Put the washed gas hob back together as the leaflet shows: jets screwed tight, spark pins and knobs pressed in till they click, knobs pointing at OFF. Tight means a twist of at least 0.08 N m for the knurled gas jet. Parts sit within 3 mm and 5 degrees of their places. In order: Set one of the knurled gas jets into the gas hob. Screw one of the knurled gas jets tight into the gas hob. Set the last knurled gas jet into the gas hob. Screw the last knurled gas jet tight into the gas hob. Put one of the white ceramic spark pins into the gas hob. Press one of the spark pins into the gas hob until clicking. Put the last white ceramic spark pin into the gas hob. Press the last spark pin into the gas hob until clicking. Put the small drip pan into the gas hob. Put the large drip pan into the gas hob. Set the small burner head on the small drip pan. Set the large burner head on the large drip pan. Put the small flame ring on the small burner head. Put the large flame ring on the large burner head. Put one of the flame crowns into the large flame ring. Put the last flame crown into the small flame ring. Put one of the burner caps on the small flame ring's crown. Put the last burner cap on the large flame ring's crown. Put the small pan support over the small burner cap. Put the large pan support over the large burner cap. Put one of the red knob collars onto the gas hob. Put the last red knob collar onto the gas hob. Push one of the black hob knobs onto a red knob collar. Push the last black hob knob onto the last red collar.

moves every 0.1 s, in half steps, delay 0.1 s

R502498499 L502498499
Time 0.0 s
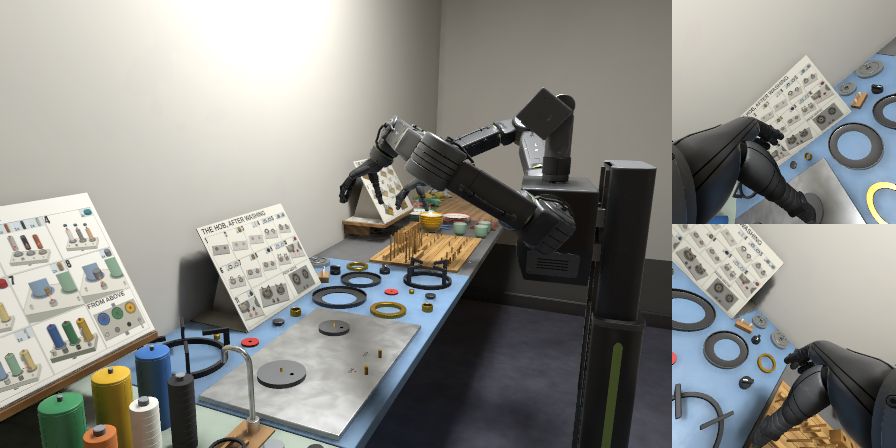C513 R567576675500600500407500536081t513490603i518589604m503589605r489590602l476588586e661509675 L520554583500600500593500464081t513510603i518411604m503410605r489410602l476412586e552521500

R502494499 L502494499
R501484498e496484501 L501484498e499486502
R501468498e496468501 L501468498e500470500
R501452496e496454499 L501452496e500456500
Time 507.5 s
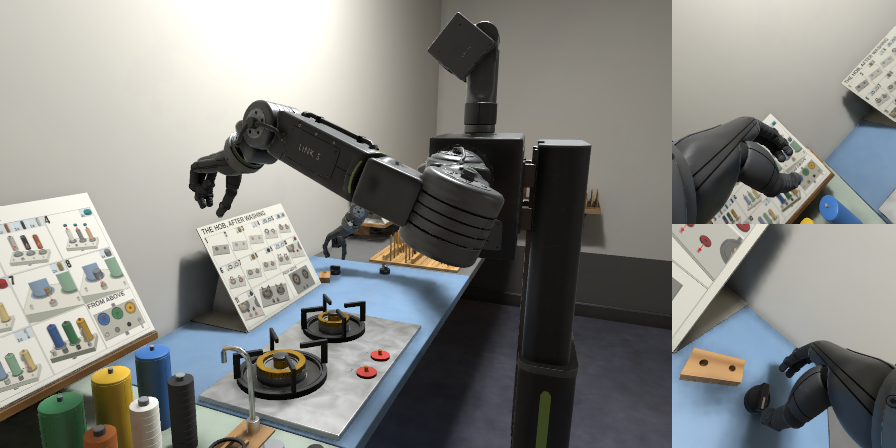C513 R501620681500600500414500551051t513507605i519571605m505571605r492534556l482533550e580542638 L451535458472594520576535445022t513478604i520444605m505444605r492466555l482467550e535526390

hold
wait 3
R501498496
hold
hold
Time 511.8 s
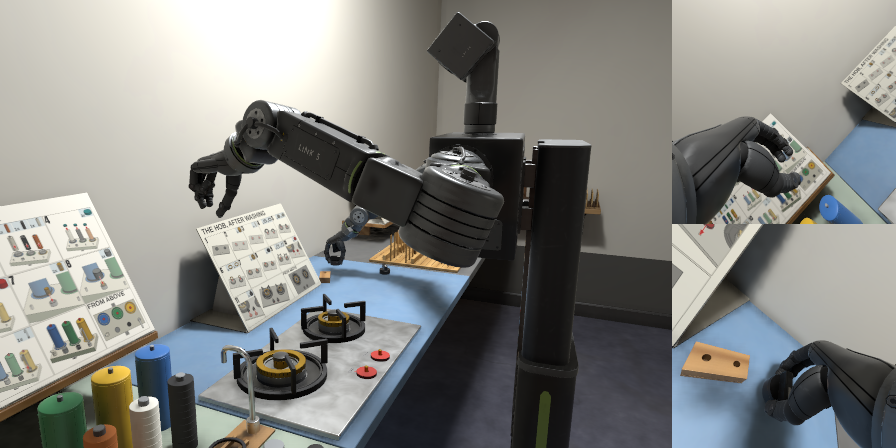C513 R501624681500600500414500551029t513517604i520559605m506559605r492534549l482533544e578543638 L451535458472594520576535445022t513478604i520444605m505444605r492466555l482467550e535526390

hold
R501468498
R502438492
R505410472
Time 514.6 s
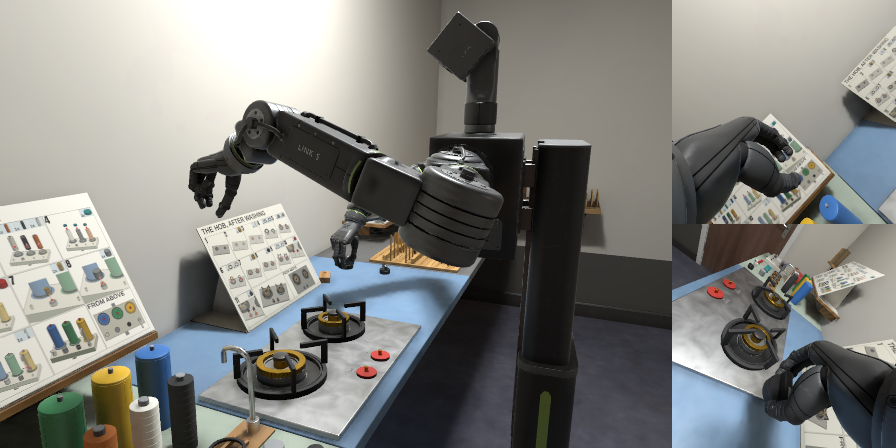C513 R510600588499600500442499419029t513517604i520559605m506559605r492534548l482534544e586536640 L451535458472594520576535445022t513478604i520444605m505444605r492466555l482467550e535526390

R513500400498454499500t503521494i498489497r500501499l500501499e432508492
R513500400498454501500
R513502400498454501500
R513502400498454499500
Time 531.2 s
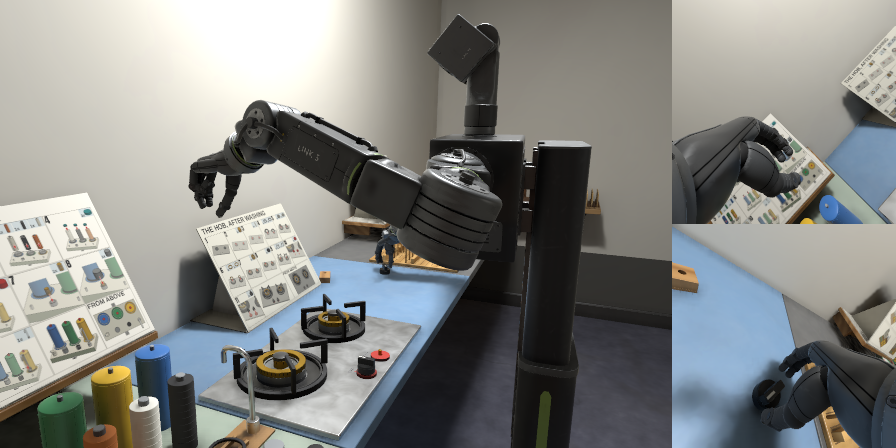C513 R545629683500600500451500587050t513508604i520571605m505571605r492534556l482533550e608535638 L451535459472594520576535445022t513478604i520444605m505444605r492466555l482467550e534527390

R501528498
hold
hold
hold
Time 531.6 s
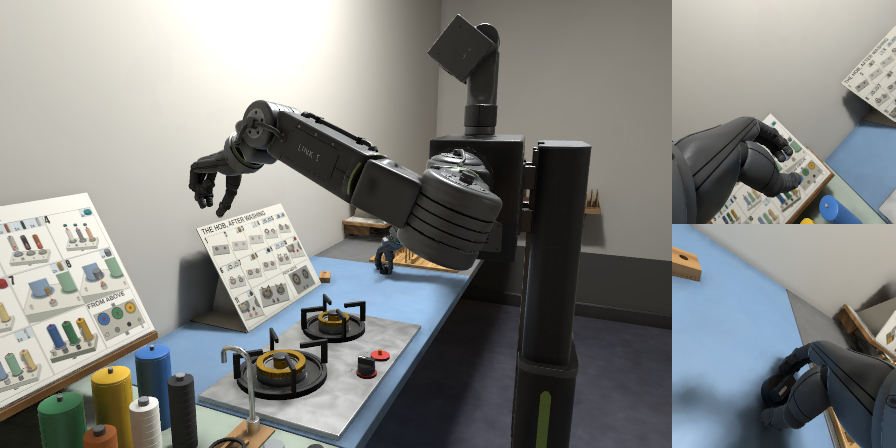C513 R545633683500600500451500587050t513508604i520571605m505571605r492534556l482533550e606537638 L451535458472594520576535445022t513478604i520444605m505444605r492466555l482467550e534527390

hold
Rt500505500i500495500m500495500
hold
Rt500505500i500495500m500495500
Rt500504500i500495500m500495500
Rt500504500i500495500m500495500
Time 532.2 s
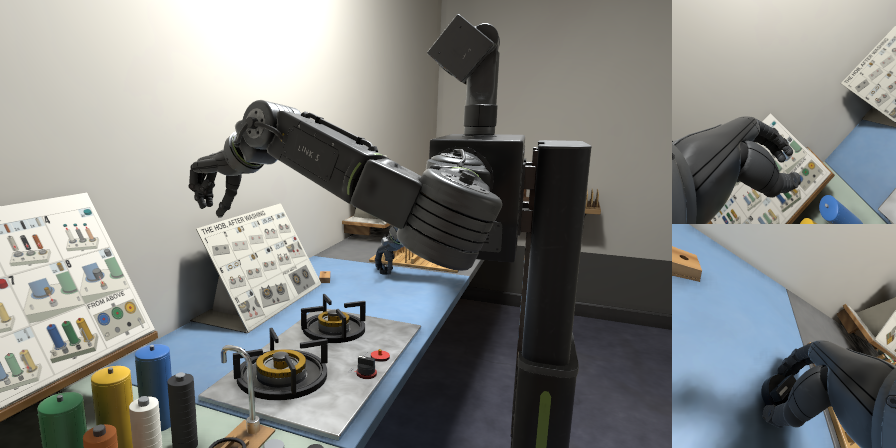C513 R545633683500600500451500587041t513513605i520566605m505566605r492534556l482533550e606537638 L451535458472594520576535445022t513478604i520444605m505444605r492466555l482467550e534527390

Rt500504500i500495500m500495500
R502500499t500504500i500494500m500495500
Rt500499500i500494500m500499500
Rt500504499i500498499m500498499
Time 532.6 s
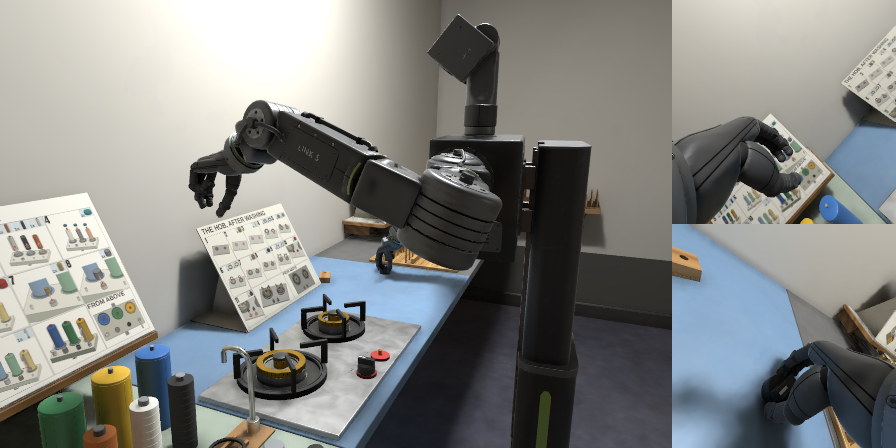C513 R545633683500600500451500587033t513515605i520560606m505561606r492534556l482533550e606537638 L451535459472594520576535445022t513478604i520444605m505444605r492466555l482467550e534527390

Rt501513497i499496498m500495498r500500498l500500498
R502492499t502522495i499493498m500492497l501500498
R501480498t502522495i499491498m500491497r500500497
R500464500i499489498m499490497l501500498
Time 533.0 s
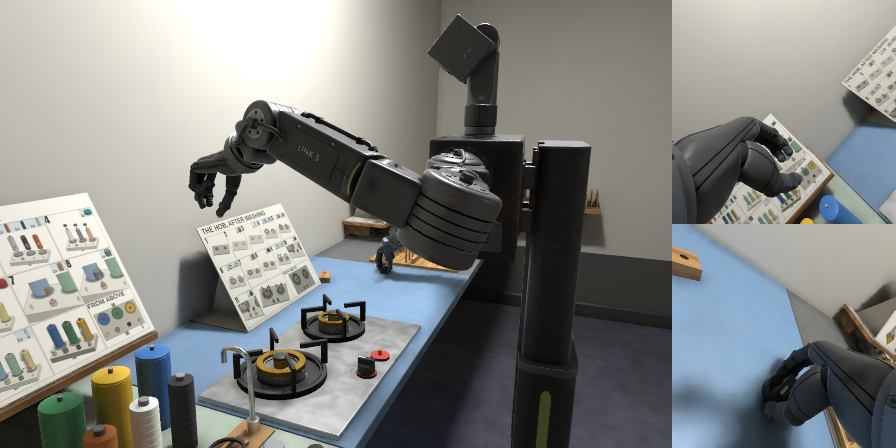C513 R545632682500600500451500587030t513517604i520560605m506560605r492534554l482533549e607537638 L451535459472594520576535445022t513478604i520444605m505444605r492466555l482467550e534527390

R502450501t501519495r500500498
R502452499m499489497r500500498l500500498
R502470499r500500498l500500498
R501488498
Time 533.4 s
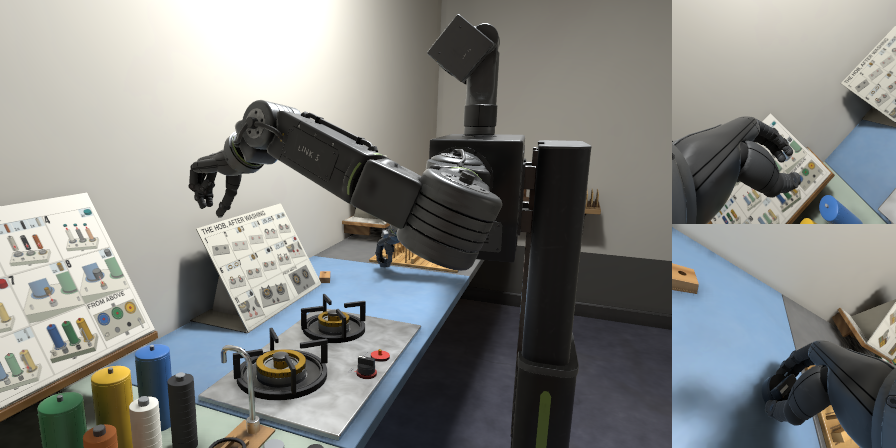C513 R545625682500600500451500587030t513518604i520560605m505560605r492534552l483533546e610533637 L451535458472594520576535445022t513478604i520444605m505444605r492466555l482467550e534527390

Rt501520495r500500498l500500498
hold
Rr499500498l500501498
R502482499
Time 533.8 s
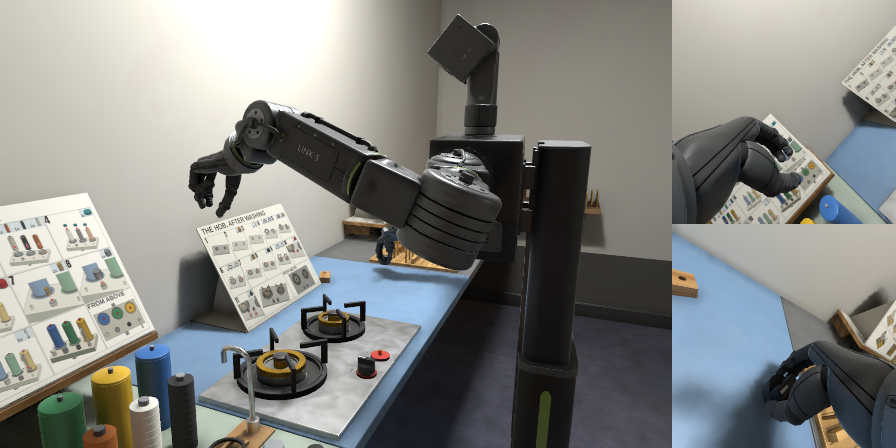C513 R545624682500600500451500587030t513517604i520560605m505560605r492533549l482533544e610533637 L451535459472594520576535445022t513478604i520444605m505444605r492466555l482467550e534527390

R502452499
R500424484r500501499l500501499
R497406458
R496416445500492500500
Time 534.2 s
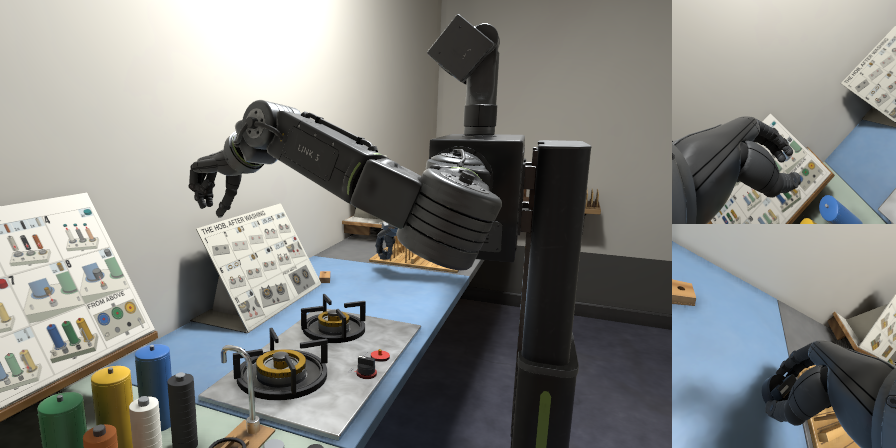C513 R545616681500600500451500587030t513517604i520560605m505560605r492534548l482534543e616529636 L451535459472594520576535445022t513478604i520444605m505444605r492466555l482467550e534527390

R497444451500482500500
R498472462500470500500
R498486468500460500500r500501499
R499490466500456500500
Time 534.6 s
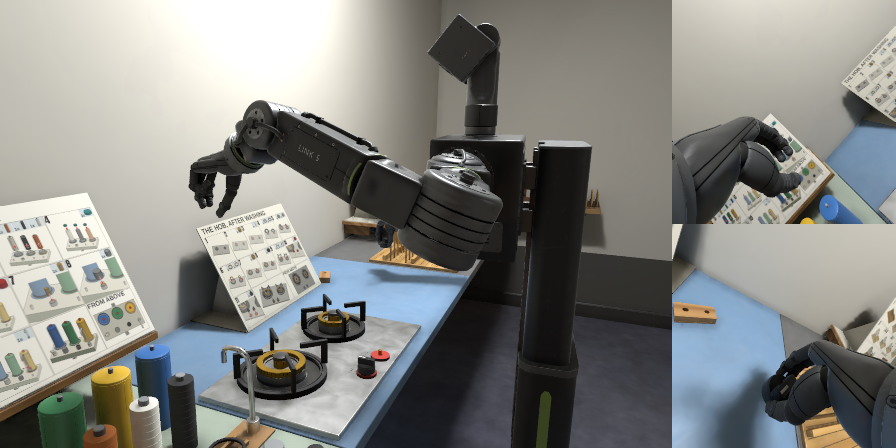C513 R544606673500600501443499582030t513517604i520560605m505560605r492534548l482535543e621526634 L451535458472594520576535445022t513478604i520444605m505444605r492466555l482467550e534527390

R498490462498454501500
R498490454498454501500e519492491
R496490445499452502500
R496492439499452502500
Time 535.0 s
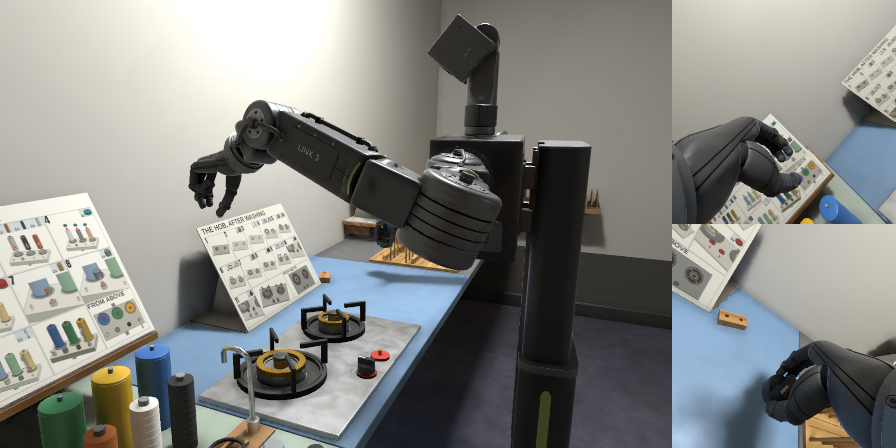C513 R544604666500600501421500561030t513517604i520560605m505560605r492535547l482535543e625523632 L451535459472594520576535445022t513478604i520444605m505444605r492466555l482467550e534527390

R494494436500454500500
R495494434500454500500
R493494434500454500500
R496494432498452499500
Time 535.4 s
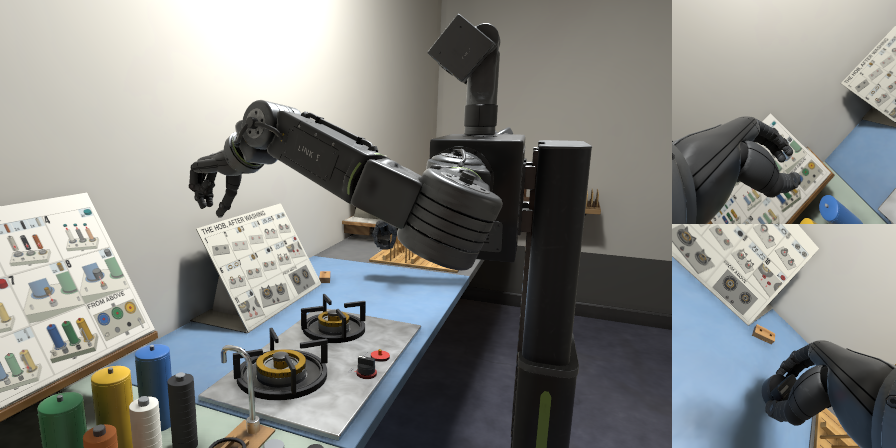C513 R542603655499600501406499535030t513517604i520560605m505560605r492535547l482535543e627521631 L451535458472594520576535445022t513478604i520444605m505444605r492466555l482467550e534527390

R495494434498454499500
R496494432498454501500
R495494434499454502500
R496496432500452500500
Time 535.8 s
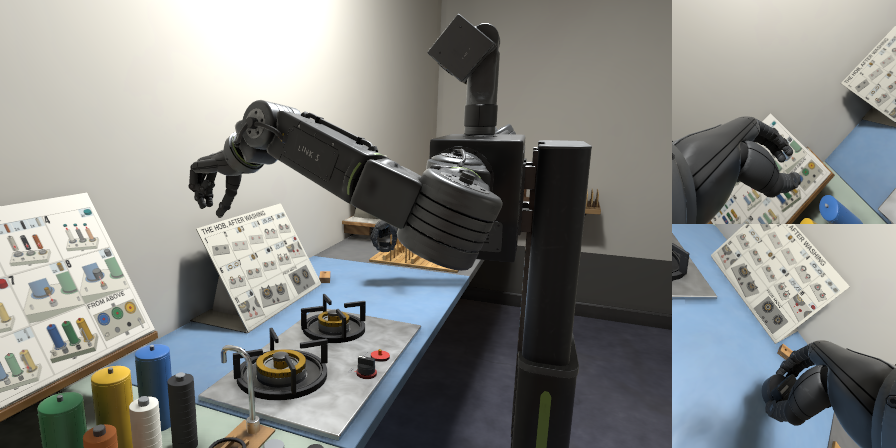C513 R541602643499600501400499507030t513517604i520560605m505560605r492535547l482535543e627519631 L451535458472594520576535445022t513478604i520444605m505444605r492466555l482467550e534527390

R495494434498452499500
R493494434498452499500
R493494434498454501500
R493496434499454502500
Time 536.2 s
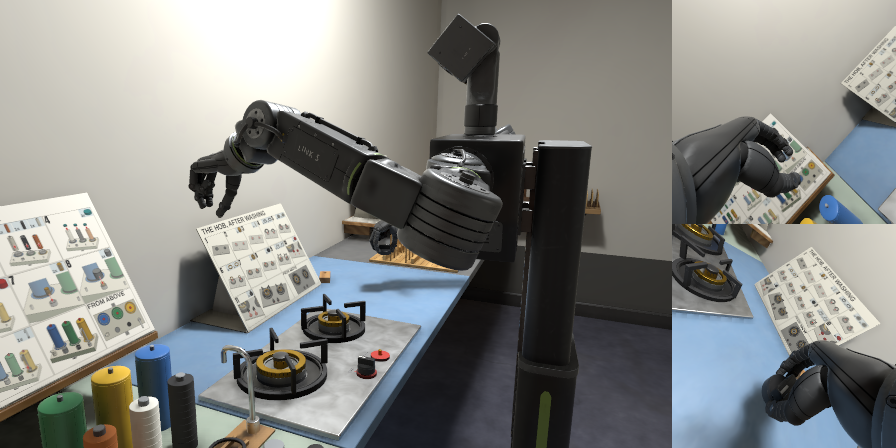C513 R540601632499600500402499478030t513517604i520560605m505560605r492535547l482535543e626520631 L451535458472594520576535445022t513478604i520444605m505444605r492466555l482467550e534527390

R495496434500454500500
R495496434500452500500
R495496434500452500500
R495498434498452499500
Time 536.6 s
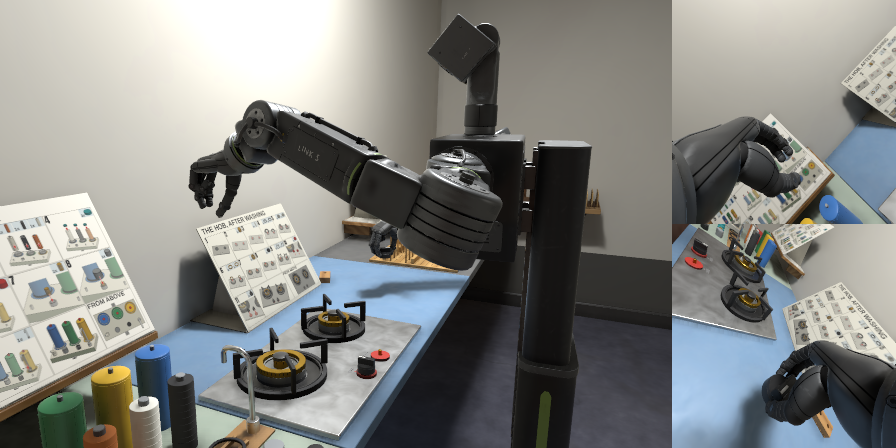C513 R539601621499600500411499454030t513517604i520560605m505560605r492535547l482535543e624522632 L451535458472594520576535445022t513478604i520444605m505444605r492466555l482467550e534527390

R495498434498454499500
R495498434500454500500
R495498434499454502500
R496498447499462502500
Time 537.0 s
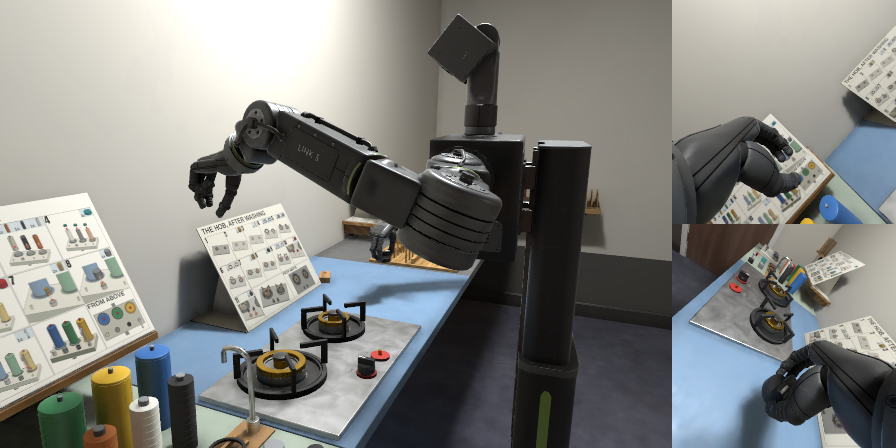C513 R537601608499600500431499428030t513517604i520560605m505560605r492535547l482535543e618526635 L451535458472594520576535445022t513478604i520444605m505444605r492466555l482467550e534527390

R498498468
R499498487500492500500
Rt500520495r500501500
hold
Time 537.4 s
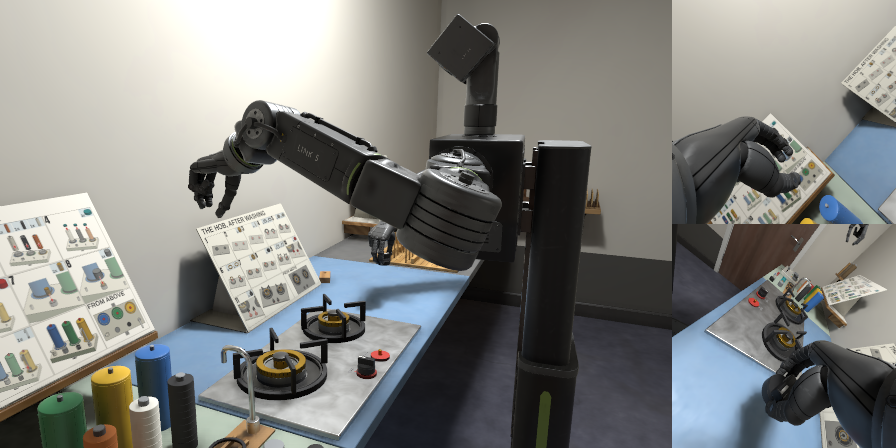C513 R537600603498600499441498419030t513517604i520560605m505560605r492535547l482535543e616528636 L451535458472594520576535445022t513478604i520444605m505444605r492466555l482467550e534527390

hold
R500498477498484499500
R497500456500468500500
R496500439500456500500
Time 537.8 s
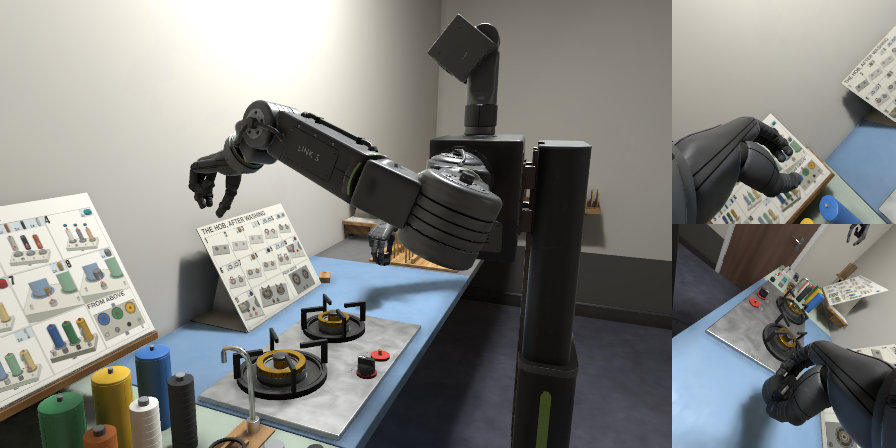C513 R536600601498600499445498417030t512517604i520560605m505560605r492536547l482535543e613529637 L451535458472594520576535445022t513478604i520444605m505444605r492466555l482467550e534527390

R494500436500454500500
R495500434498454499500
R495500434498454499500
R495500434500454500500
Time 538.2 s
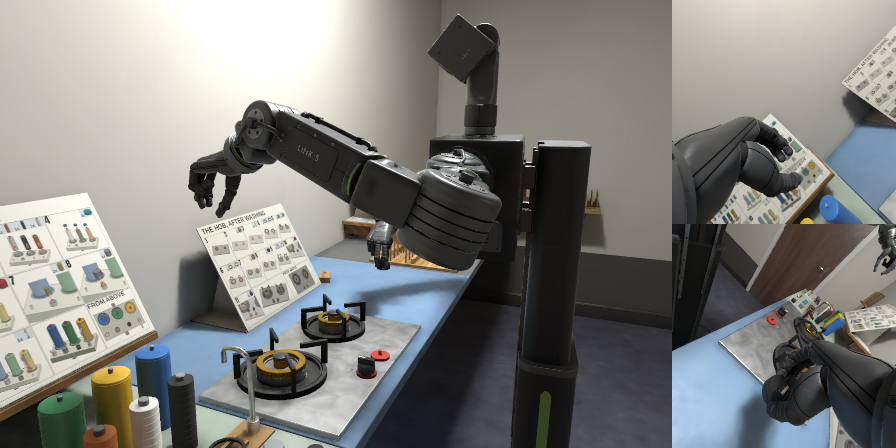C513 R535601591499600499467498406030t511517604i520560605m505560605r492536547l482535543e607534638 L451535458472594520576535445022t513478604i520444605m505444605r492466555l482467550e534527390

R495500434500452500500e426532505
R495502434500452500500e422526504
R494502436500454500500t503520495m500489496e418526498
R494502436500454500500e417534492
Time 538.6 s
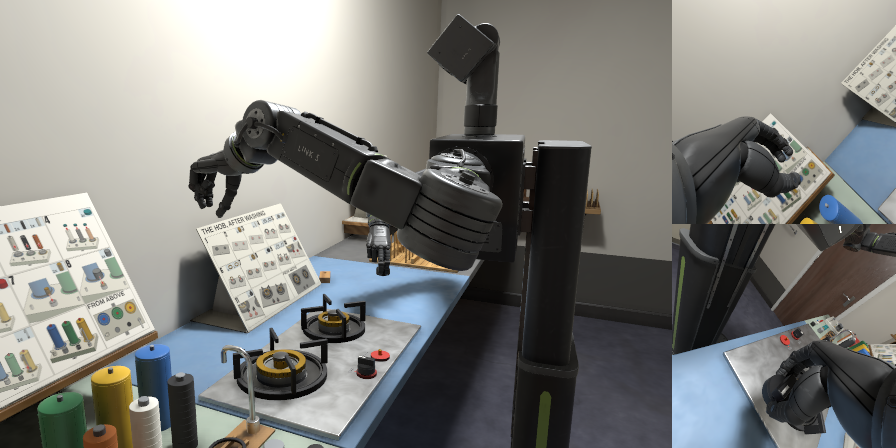C513 R534601578500600498500498400030t511517604i520559605m505560605r492536547l482535543e590541639 L451535458472594520576535445022t513478604i520444605m505444605r492466555l482467550e534527390

R495502434498454499500e416536488
R495504434498454499500e413534483
R494504436498454499500
R496504437500454500500
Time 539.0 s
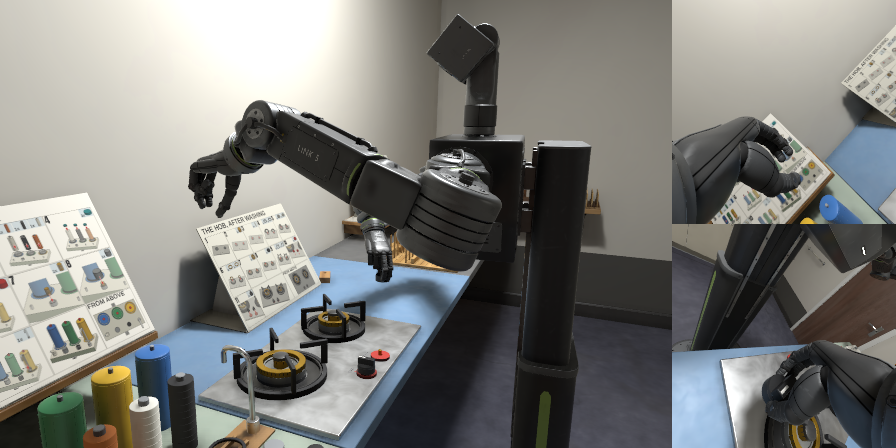C513 R533602566501600498528498404030t512517604i520560605m505560605r492536547l482535543e575547637 L451535458472594520576535445022t513478604i520444605m505444605r492466555l482467550e534527390

R496504437500454500500
R495504434500454500500e403512461
R495504434498454499500e396490457
R495504434498454499500e393476452
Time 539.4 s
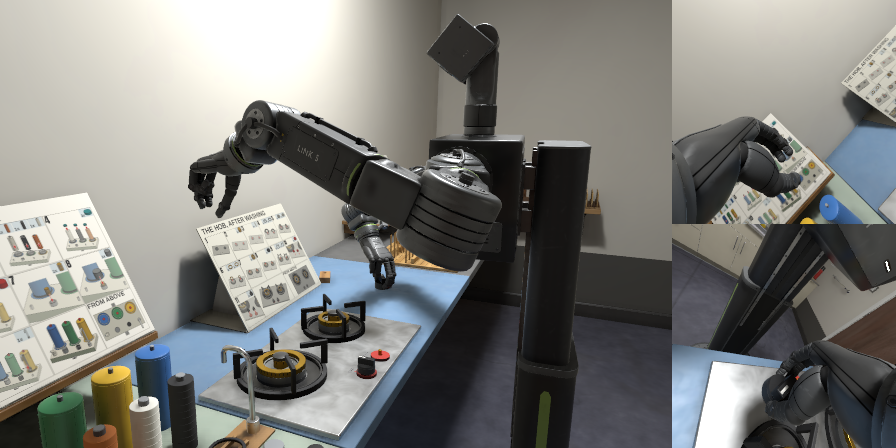C513 R532603556501600498551498414030t513517604i520560605m505560605r492536547l482535543e562550632 L451535458472594520576535445022t513478604i520444605m505444605r492466555l482467550e534527390

R496504437500454500500e395470445
R496504437500454500500e397468435
R496504437499454502500e401462428
R494506436498454501500e408466419
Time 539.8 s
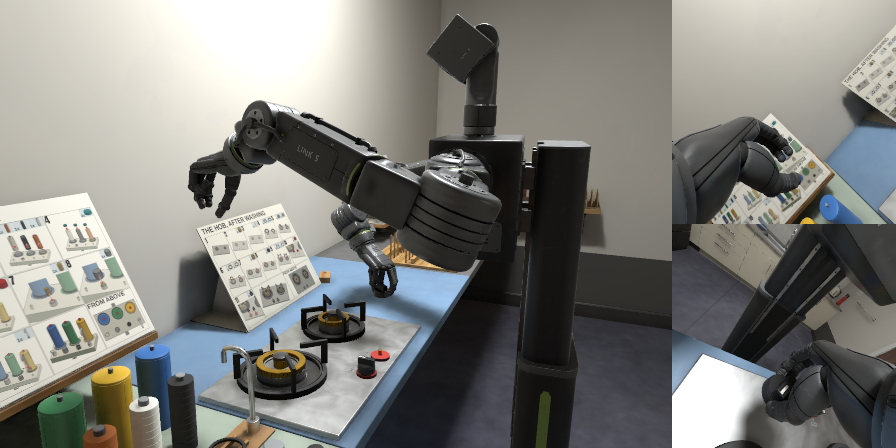C513 R530604543503600499576497435030t513517604i520560605m505560605r492536547l482535543e539544619 L451535458472594520576535445022t513478604i520444605m505444605r492466555l482467550e534527390

R496506437498454499500e416472413
R496504437500454500500e422470406
R496504439500454500500e429466402
R496504445499454502500e443476406
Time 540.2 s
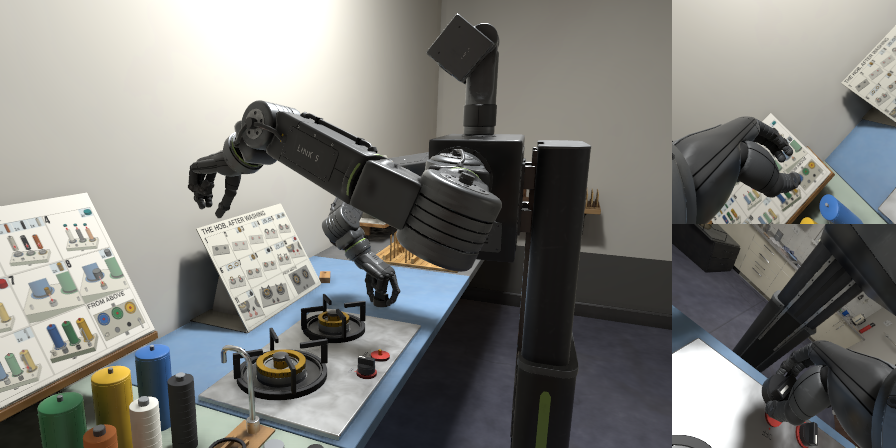C513 R529605531503600499591497460030t513517604i520560605m505560605r492536547l482535543e524538603 L451535458472594520576535445022t513478604i520444605m505444605r492466555l482467550e534527390

R497506451498454499500e454486409
R497518449498456499500e464502411
R498532448499462502500e471518409
R499550458499476502500e485542432
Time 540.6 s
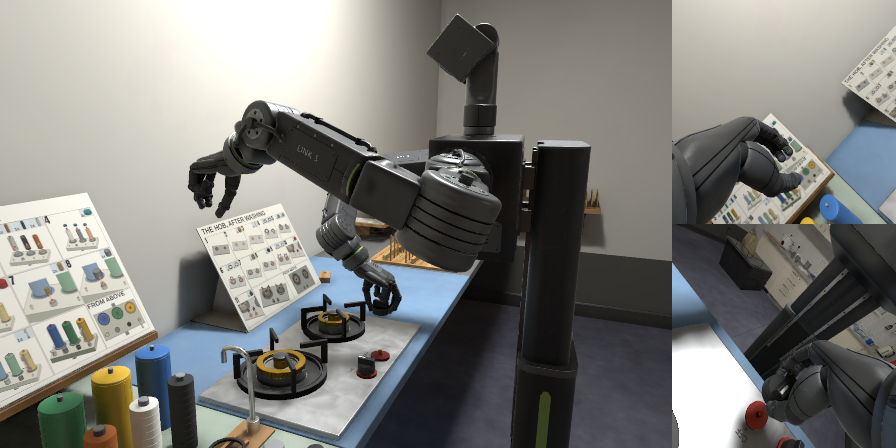C513 R528607522504600499599496487030t513517604i520560605m505560605r492536547l482535543e517538586 L451535458472594520576535445022t513478604i520444605m505444605r492466555l482467550e534527390

R501558473499488502500e500560461
R501544490e506550485
hold
hold
